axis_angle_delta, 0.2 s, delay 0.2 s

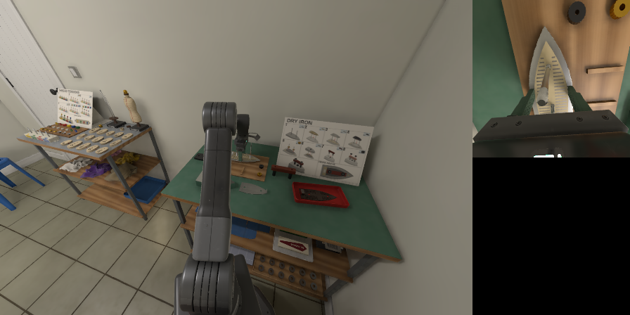R 660 -283 34, 0 0 -100, -84 55 0, 66. Camera -84 -26 603, 77 -23 -60, -28 -96 0

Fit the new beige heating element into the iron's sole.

position: 0.0 -0.1 0.6; gripper: 8.3
